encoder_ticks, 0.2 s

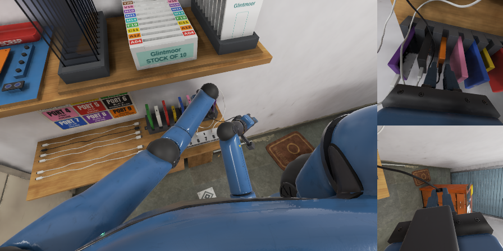R joints 4 -14 124 -52 -80 -25, 409 -416 192, 30 -80 -51, 9 -51 86, 15. L joints -46 49 41 -22 -70 50, 620 -221 148, 49 1 -87, -1 100 0, 20. Torso joints 819. Base. Camera 96 -19 839, 50 -14 -86, -27 -96 0
2099,1892,3458,1454,1134,1766,15,1529,2600,2518,1793,1253,2616,20,819,0,0,2048

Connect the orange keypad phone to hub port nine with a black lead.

2099,1891,3458,1454,1134,1767,0,1522,2572,2618,1799,1184,2596,20,819,0,0,2048
